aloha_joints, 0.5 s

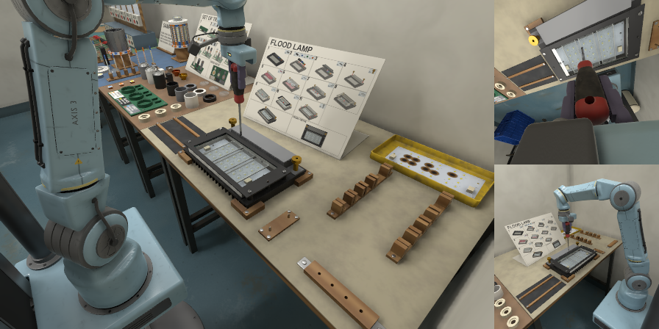R joints -28 12 -23 88 -25 97 -15, 494 75 252, 0 -1 -100, -15 -99 1, 31. Torso joints 337. Base. Camera 99 -479 499, 48 63 -61, 78 -63 -3
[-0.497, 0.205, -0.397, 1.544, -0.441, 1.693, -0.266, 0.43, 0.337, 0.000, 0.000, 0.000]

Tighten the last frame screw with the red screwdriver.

[-0.495, 0.230, -0.237, 1.510, -0.466, 1.687, -1.263, 0.35, 0.337, 0.000, 0.000, 0.000]
